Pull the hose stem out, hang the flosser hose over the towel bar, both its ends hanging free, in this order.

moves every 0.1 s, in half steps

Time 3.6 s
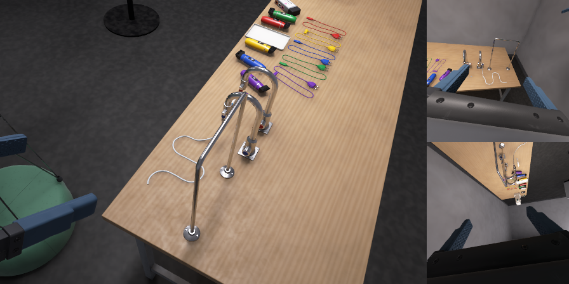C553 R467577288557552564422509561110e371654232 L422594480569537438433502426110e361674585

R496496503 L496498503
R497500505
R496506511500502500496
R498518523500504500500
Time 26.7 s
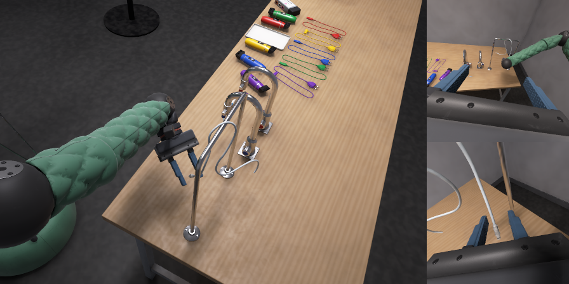C553 R504698356548550428415506448040e436609293 L422594480569537438433502426110e362673585

R482500515504498499510
R470502526508496501500
R454506528512494500516
R438510515520490497500
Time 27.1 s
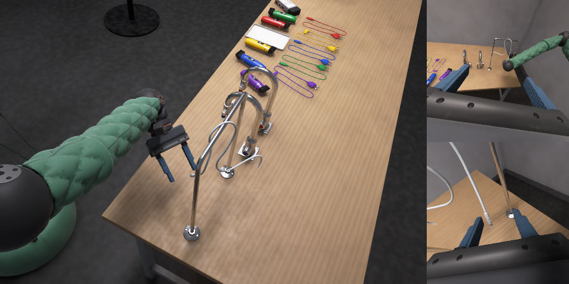C553 R496699362551555434417511445060e436610291 L422594480569537438433502426110e362673585

R431514490524488496500
R438516450525486494500
R448516420525484492500e412530377 L497496496
R456514410523484492500
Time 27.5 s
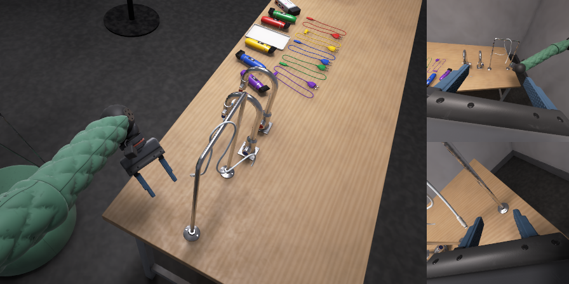C553 R485703352559562448423523441060e422615270 L422594480569537438433502426110e362673585

R459512418519484493500
R463508427517484493500
R466506433515484493500
R469504438513484494500 L499498504
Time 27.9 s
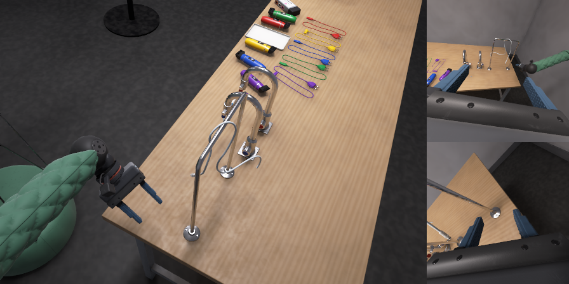C553 R477705334568565467433537435060e396626245 L422594480569538438433502426110e362673585

R472502446511484492500e384572427 L497498505
R479500459509488494500e410564451
R485498472506492497500
R493496485
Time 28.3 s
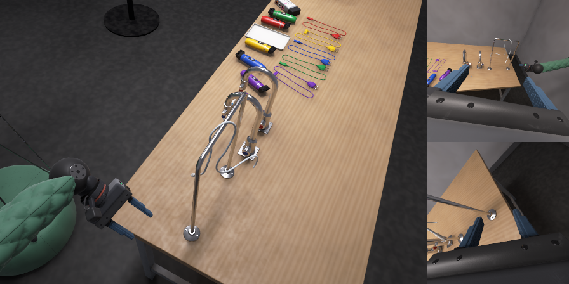C553 R473706326573564476440542432060e374639232 L422594480569538438433502426110e361674585

R497496496
hold
hold
hold
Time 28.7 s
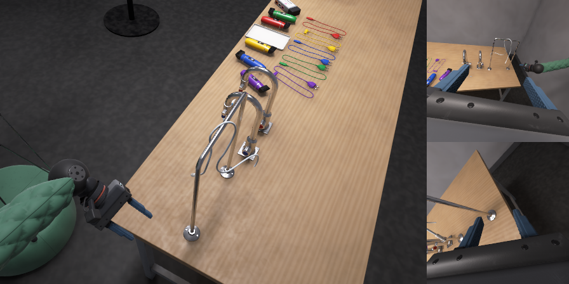C553 R473706325573564476440542432060e372640232 L422594480569538438433502426110e361674585

R496496501
hold
L496498503
hold
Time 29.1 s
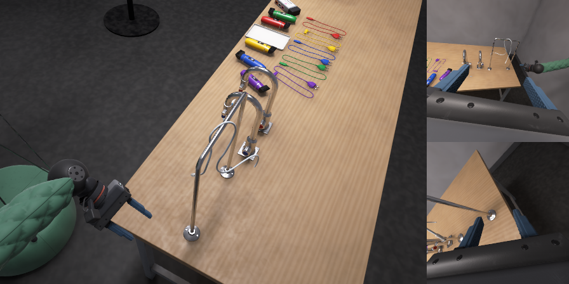C553 R473706325573564476440542432060e372640232 L422594480569538438433502426110e361674585

hold
hold
hold
hold
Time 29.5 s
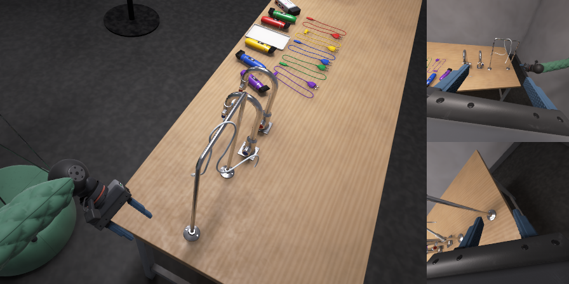C553 R473706325573564476440542432060e372640232 L422594480569538438433502426110e361674585

hold
hold
hold
hold
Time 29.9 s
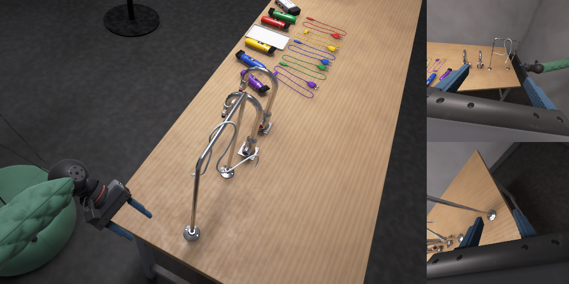C553 R473706325573564476440542432060e372640232 L422594480569538438433502426110e361674585

done
